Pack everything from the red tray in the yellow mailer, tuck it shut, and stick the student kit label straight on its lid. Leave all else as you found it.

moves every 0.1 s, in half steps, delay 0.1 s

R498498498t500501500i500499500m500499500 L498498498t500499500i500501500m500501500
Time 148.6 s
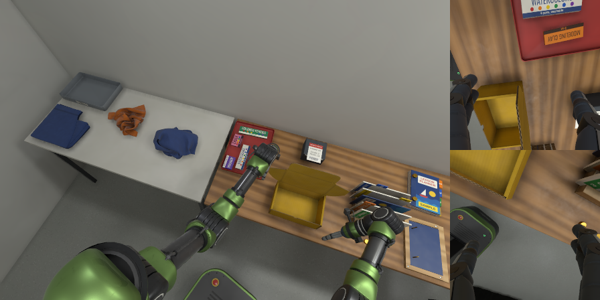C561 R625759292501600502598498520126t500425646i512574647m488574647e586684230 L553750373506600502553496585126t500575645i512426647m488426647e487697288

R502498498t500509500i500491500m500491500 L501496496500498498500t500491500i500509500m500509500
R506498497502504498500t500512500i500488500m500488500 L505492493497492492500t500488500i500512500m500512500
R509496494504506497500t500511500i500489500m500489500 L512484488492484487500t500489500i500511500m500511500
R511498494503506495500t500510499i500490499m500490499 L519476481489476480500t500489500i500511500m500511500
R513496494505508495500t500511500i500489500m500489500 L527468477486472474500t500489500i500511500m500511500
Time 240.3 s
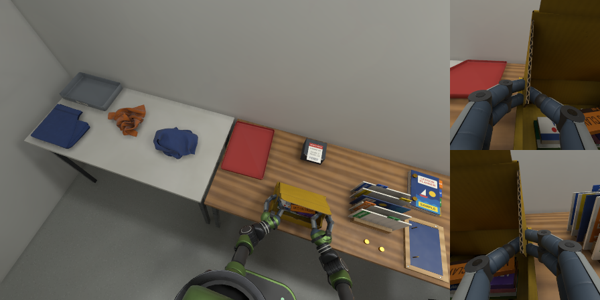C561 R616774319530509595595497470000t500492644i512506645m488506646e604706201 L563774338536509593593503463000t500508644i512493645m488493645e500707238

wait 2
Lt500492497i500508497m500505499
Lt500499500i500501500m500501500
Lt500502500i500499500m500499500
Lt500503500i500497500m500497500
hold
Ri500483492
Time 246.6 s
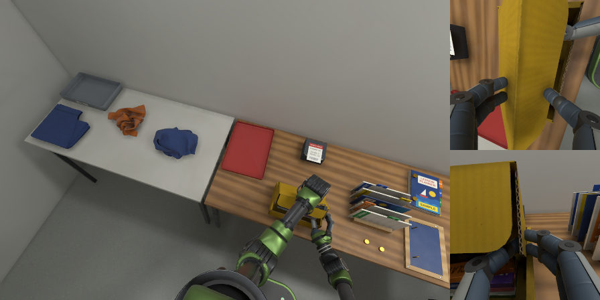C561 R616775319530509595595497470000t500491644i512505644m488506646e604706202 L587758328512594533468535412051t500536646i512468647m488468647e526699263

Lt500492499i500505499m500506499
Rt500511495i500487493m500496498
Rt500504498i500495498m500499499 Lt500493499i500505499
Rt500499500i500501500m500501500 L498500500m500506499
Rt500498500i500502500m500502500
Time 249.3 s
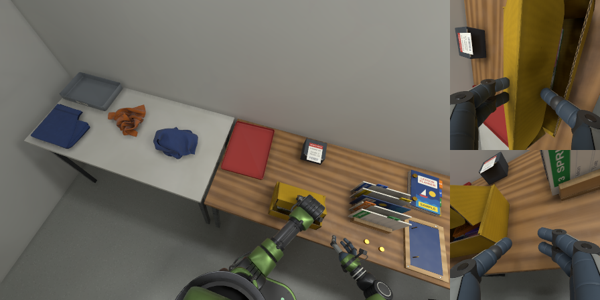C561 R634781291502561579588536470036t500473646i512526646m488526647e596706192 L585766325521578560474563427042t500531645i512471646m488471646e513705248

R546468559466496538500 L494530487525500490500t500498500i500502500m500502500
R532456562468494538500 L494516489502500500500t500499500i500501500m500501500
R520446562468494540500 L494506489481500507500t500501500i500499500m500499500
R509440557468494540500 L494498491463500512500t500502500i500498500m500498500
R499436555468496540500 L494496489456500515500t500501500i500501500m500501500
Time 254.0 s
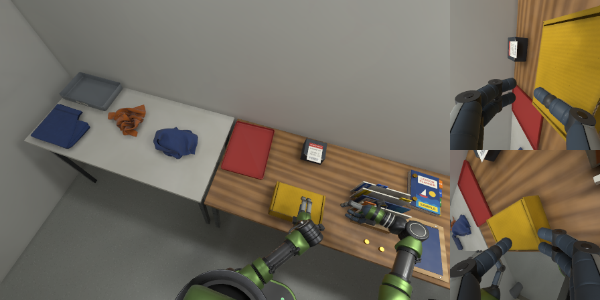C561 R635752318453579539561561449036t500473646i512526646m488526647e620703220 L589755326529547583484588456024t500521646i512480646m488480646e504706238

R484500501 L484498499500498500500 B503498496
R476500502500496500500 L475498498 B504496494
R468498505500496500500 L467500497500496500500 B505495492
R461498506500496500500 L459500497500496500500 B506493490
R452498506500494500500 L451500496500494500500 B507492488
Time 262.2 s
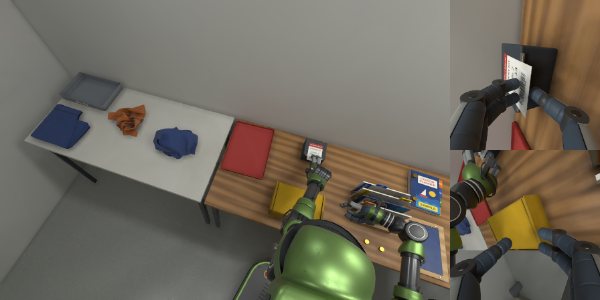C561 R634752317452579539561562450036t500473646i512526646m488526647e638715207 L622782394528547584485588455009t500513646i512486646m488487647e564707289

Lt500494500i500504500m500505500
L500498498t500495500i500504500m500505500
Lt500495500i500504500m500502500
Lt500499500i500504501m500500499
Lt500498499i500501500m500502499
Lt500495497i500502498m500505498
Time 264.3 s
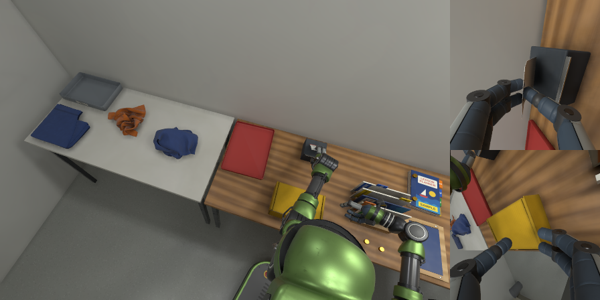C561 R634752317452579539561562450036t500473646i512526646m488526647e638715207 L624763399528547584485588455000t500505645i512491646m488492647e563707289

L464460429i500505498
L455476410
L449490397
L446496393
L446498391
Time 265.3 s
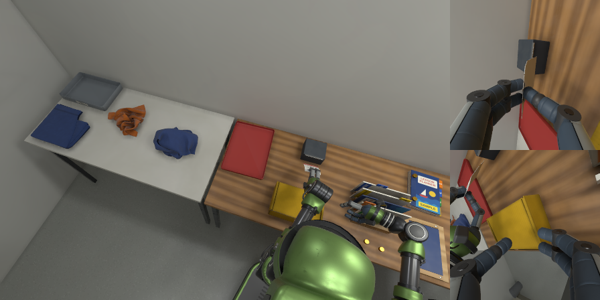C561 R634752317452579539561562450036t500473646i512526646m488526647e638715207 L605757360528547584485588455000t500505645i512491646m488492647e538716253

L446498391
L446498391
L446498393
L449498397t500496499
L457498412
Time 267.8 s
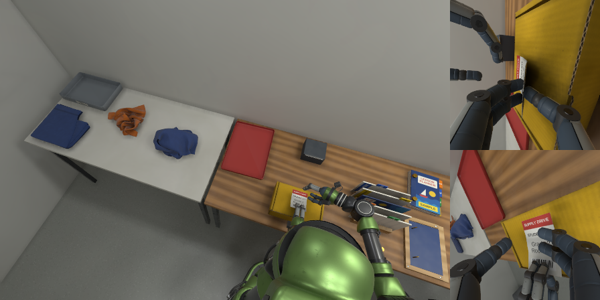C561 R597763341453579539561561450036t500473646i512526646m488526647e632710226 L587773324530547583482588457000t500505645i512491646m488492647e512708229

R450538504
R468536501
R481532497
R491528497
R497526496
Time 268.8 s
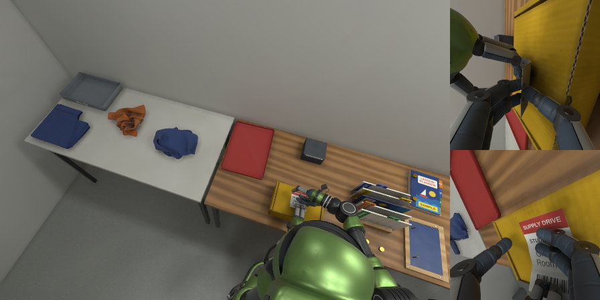C561 R590773342452579539561561450032t500473646i512524646m488521645e630708232 L587773324530547583482588457000t500506646i512491646m488492647e512708229

Rm500508502
Ri500504502m500509502
Ri500505502m500510502
Rm500511503
Ri500506502m500512503
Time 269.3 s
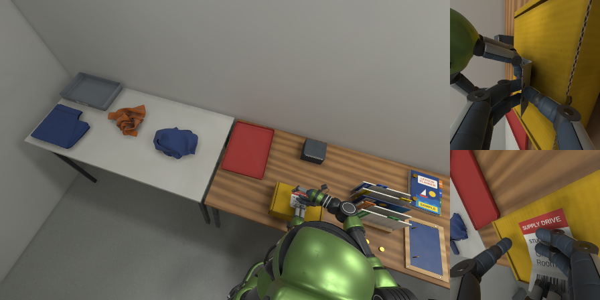C561 R590774342453579539561561450032t500473646i512523646m488521645e630708232 L587773324530547583482588457000t500506646i512491646m488492647e512709229

Ri500506502m500513503 Lt500498499i500503499m500502499
Ri500507502m500514503 Lt500499500i500499500m500499500
Rm500514503 Lt500501500i500498500m500498500
Ri500508502m500515503 Lt500502500i500497500m500497500
Rm500515503 Lt500503499i500496500m500496500
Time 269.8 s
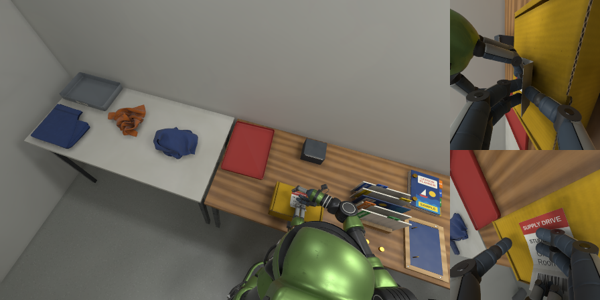C561 R590773342453579539561561450033t500473646i512524646m488522646e630708232 L587773324530547583482588457001t500509647i512490646m488491647e512709229

Ri500509502m500516502 Lt500508499i500493500m500494500
Rm500516502 Lt500507498i500496500
Rm500516502 Lt500507498i500498500
Ri500509503m500516502 L500500498
Rm500517502
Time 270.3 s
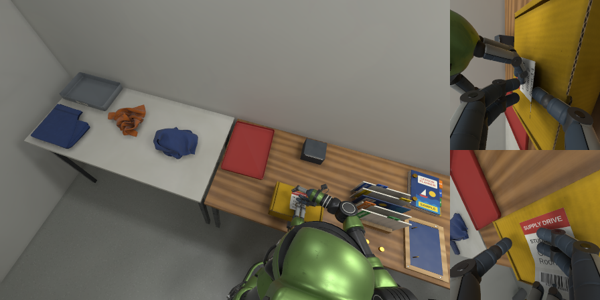C561 R589773342453579539561561450034t500473646i512525646m488524646e630708232 L587773324530547583482588457017t500519645i512485646m488485646e512709229

Ri500509503 L499500496t500499499
Ri500509502m500517502 L497500492t500498500i500500501
Ri500510502 L496500488t500497500
L496498486t500497500
L495498485t500496500
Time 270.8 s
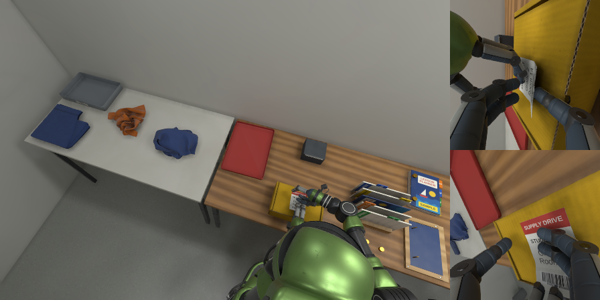C561 R589773342453579539561561450035t500473646i512525647m488525647e630708232 L587773324530547583482588457018t500519646i512485647m488485647e512708229

L493498485
Rm500517502 L493498485t500495499
L493498485t500494498
Ri500510502
L495498485t500494497
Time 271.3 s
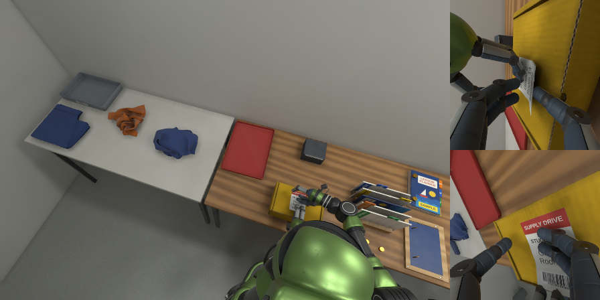C561 R589773342453579539561561449036t500473646i512525647m488526647e630708231 L586773322530546583482589457016t500518647i512485647m488485647e510708229

Lt500494497
L496498486
L496496486t500494497
Ri500511502 L496496486
L496496486
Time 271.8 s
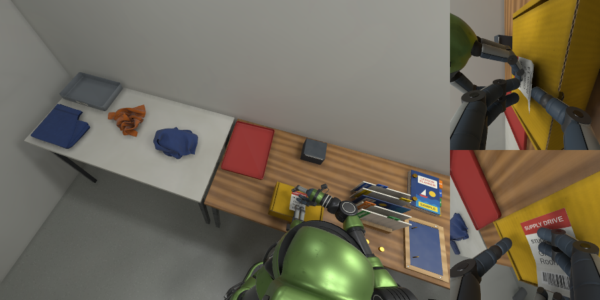C561 R589773342452579539561561449036t500473646i512525647m488526647e630708232 L586773321530546583482589457015t500517646i512485647m488485647e509707229

Ri500511501 L496498486
L494498487
L494498487t500495497
L496498486t500495497
L498496490t500501500
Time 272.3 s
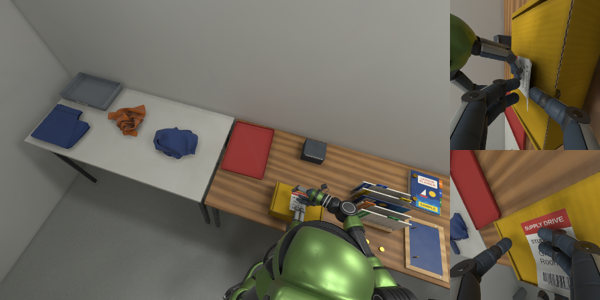C561 R589773342452579539561561450036t500473646i512526646m488526646e630708232 L585773320530547583482588457010t500512643i512485647m488485647e508707228

L499498494t500503502
Lt500504502
L499500496
hold
hold
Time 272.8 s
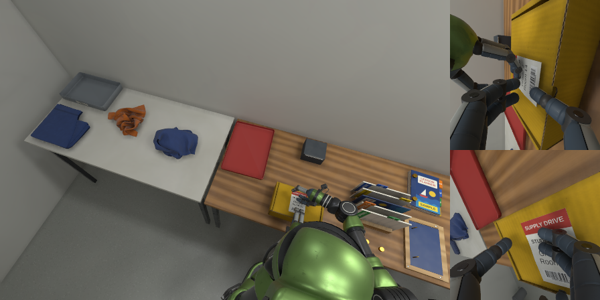C561 R589773342452579539561561450036t500473646i512526646m488526646e630708232 L585773319530547583482588457014t500516645i512485647m488485647e507706228

Ri500510502
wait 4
L502502500
hold
hold
L502500500
hold
Rm500515503
Ri500509502
L499500492
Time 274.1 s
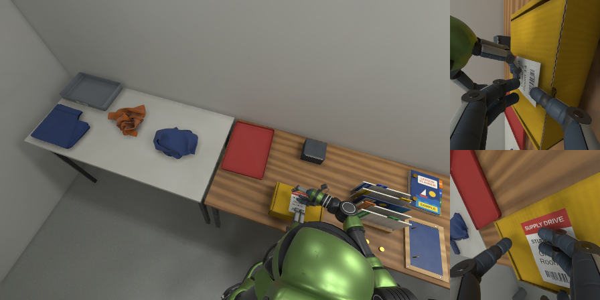C561 R589773342452579539561561450036t500473646i512526646m488526647e630708232 L585773319530547583482588457014t500516645i512485647m488485647e507706228

L494500477
L485502458
L478508441
L474528441500500498500
L473556456500498498500
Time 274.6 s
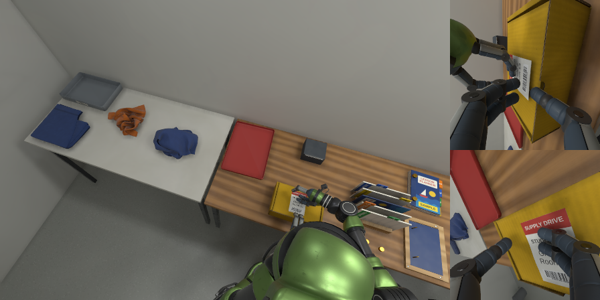C561 R589773342452579539561561450036t500473646i512526647m488526647e630708232 L583774312530547583482588457014t500516645i512485647m488485647e502704229

L478574477499498496500
L485572494
L493554505
Rm500515502 L500530514
L505514515498498500500
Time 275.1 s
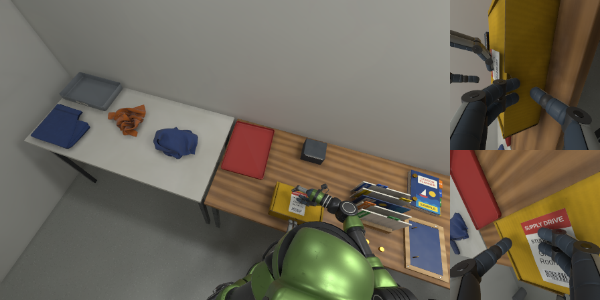C561 R589773342452579539561561450036t500473646i512526647m488526647e630708232 L579786308530546583484589457014t500516645i512485647m488485647e499704231

L504504514
hold
L500500502500500500500
hold
hold
hold
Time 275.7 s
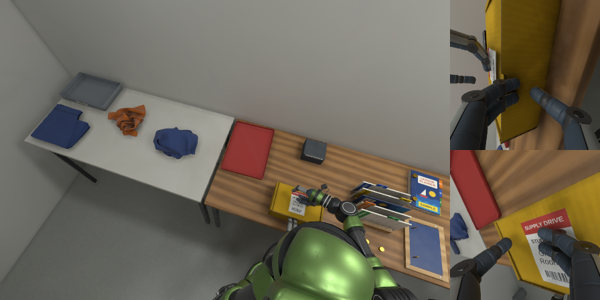C561 R589773342452579539561561450036t500473646i512526647m488526647e630708232 L580787310530547583485588456014t500516645i512485647m488485647e502705230

hold
R505512503
R508512513
R512510522
R512510522
R505512507502496498500 L502500502
R498512488499492496500
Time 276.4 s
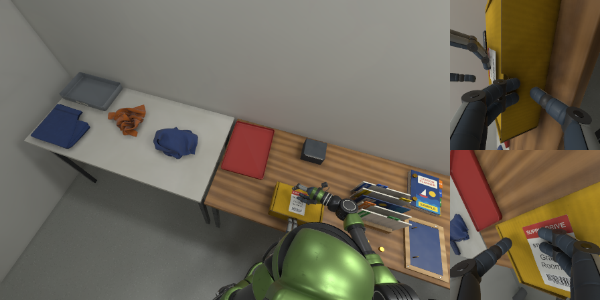C561 R590773345452579539561561449037t500473646i512527647m488528647e630706236 L580787310530547583485589456014t500516645i512485647m488485647e502705230

R492512473499488496500m500512502
R488512461497486496500
R484512454497486496500i500508502
R484512450497486496500i500507501m500512501
R481514448495486497500
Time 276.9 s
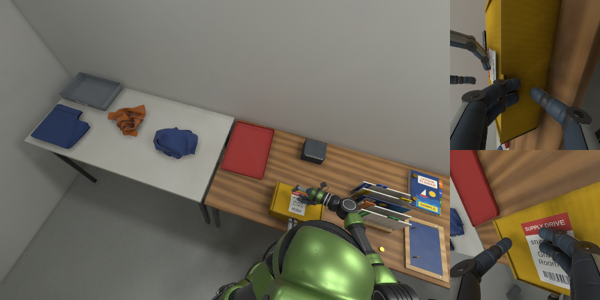C561 R589773342452581535566559454037t500473646i512527647m488527647e630707234 L580787310530547583484588456013t500516645i512485647m488485646e502705230

R481514448495484497500m500512502
R482514450495486497500i500506501m500512502 Li500499500
R484512452495486497500i500506501m500510502
R484512452495486497500
R484514452495486497500m500509502
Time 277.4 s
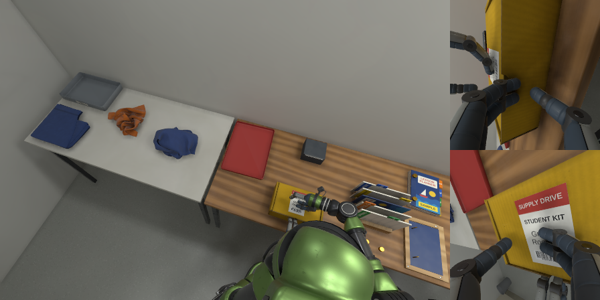C561 R586773334452583529572556459038t500473646i512527647m488528647e630709229 L580787310530547583485588456013t500516645i512485647m488485646e502705230

R484514454495486497500i500505501
R485514458495488497500m500509502
R489512467m500509502 Lm500499501
R492512477498494498500i500505501m500508502
hold
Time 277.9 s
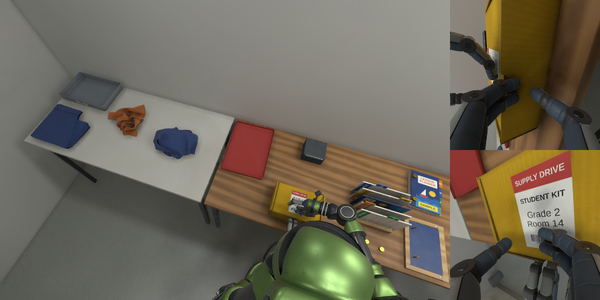C561 R583774326452585523577553465037t500473646i512527647m488527647e629711224 L580787310530547583485588456013t500516645i512485647m488485647e502705230

hold
hold
Rm500508502
R499502494 L499494496
R499484494 L496486488
R514468488t500498499i500507501m500510501 L492472487t500506500i500495500m500493500
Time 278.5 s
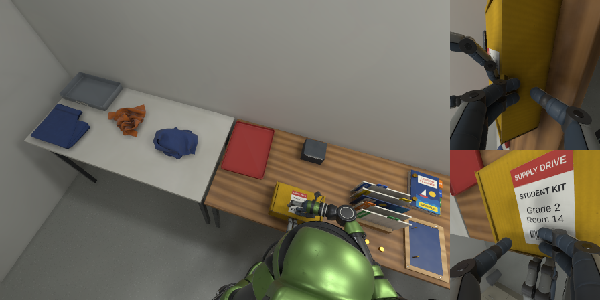C561 R583774325452585522578553465038t500473646i512528647m488528647e629711224 L580786310530547583484588456014t500516645i512485647m488485647e501705230

R539454479t500498500 L490458489m500494500
R570446468i500499499m500500499 L488444498t500508500i500492500m500493499
R597448458i500496499m500494499 L487432506t500509500i500490500m500491499
R614450453m500493499 L484422517m500493500
R622452450 L483414523
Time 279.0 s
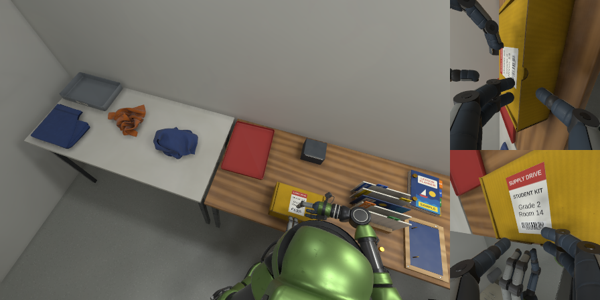C561 R596764320452585523577553465042t500471646i512529647m488531647e633714216 L577775310530547583484588456035t500527645i512474647m488475646e498701225

R624454450 L482412529t500502500
R624454450 L483412531m500499500
R620454450 L484418529
R614456453 L486426527
R599462458 L487438520
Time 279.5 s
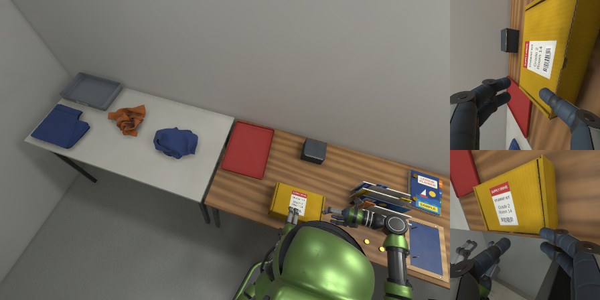C561 R621755310452585523577553465041t500471646i512529647m488529647e636715209 L574758316530547583484588456039t500529645i512472647m488472647e504699214

R578470467 L488450516
R551480478 L492466511
L495480507
R512496496
hold
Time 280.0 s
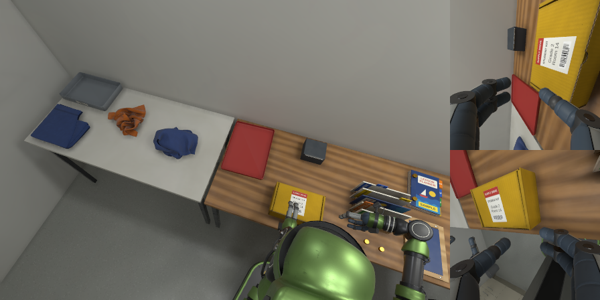C561 R631751306452585522577553465041t500471646i512529647m488529647e638715208 L572752319530547583484588456039t500529645i512472647m488472647e508699211

hold
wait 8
L499498496
hold
hold
hold
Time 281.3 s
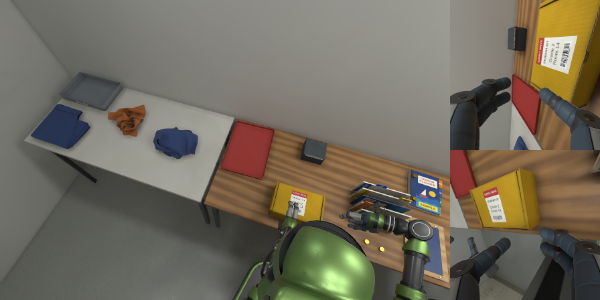C561 R632751306452585522577553465041t500471646i512529647m488529647e638715208 L572751319530547583484588456039t500529645i512472647m488472647e508699211

hold
hold
hold
hold
hold
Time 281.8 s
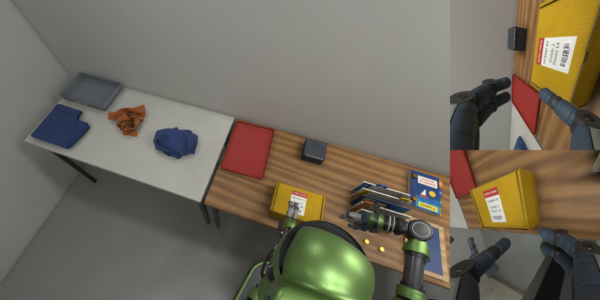C561 R632751306452585522577553465041t500471646i512529647m488529647e638715208 L572751318530547583484588456039t500529645i512472647m488472647e507699211

hold
hold
hold
hold
hold
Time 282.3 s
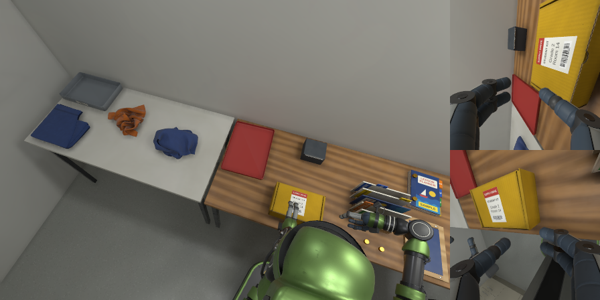C561 R632751306452585522577553465041t500471646i512529647m488529647e638715208 L572751318530547583484588456039t500529645i512472647m488472647e507699211

done
